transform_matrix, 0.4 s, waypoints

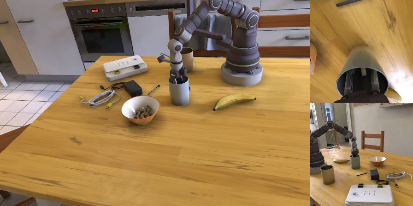R 314 -33 44, 0 1 -100, -91 -41 0, 31. Camera 754 603 553, -37 -72 -58, -84 53 -11
matrix: 0.406 -0.914 -0.004 0.314 -0.914 -0.406 0.005 -0.033 -0.006 0.001 -1.000 0.044; gripper: 0.031

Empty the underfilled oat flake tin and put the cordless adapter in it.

matrix: 0.406 -0.914 -0.002 0.314 -0.914 -0.406 0.005 -0.033 -0.006 0.000 -1.000 0.041; gripper: 0.041
